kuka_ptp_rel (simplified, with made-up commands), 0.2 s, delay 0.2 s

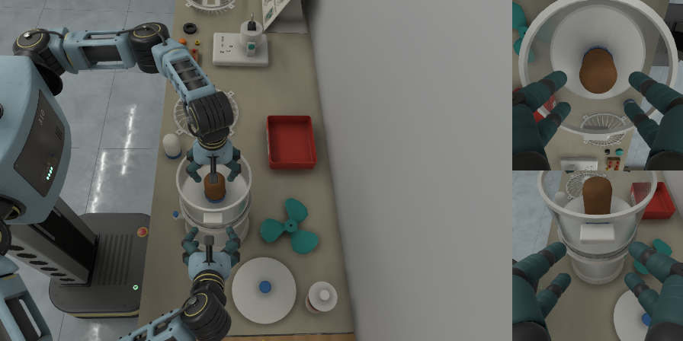R joints 52 58 -38 94 -60 82 -151, 489 -188 308, 0 82 -58, 100 0 0, 59, tips 19 -38 131, 19 38 131, -19 37 131, -19 -37 131. L joints 98 3 -76 67 -88 106 -112, 490 -32 338, 0 1 -100, -100 -4 0, 59, tips 19 38 131, 19 -38 131, -19 -38 131, -19 38 131. Torso joints 701. Base. Camera 526 -455 1100, 7 49 -87, 100 -3 7

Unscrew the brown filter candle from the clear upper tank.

R: PTP_REL {A1 -0.23, A2 -0.82, A3 -0.60, A4 0.54, A5 -0.85, A6 -1.10, A7 0.47}
R: GRIP(59.9)
L: PTP_REL {A1 -0.35, A2 0.86, A3 -1.89, A4 1.50, A5 0.74, A6 -1.86, A7 0.52}
L: GRIP(59.4)
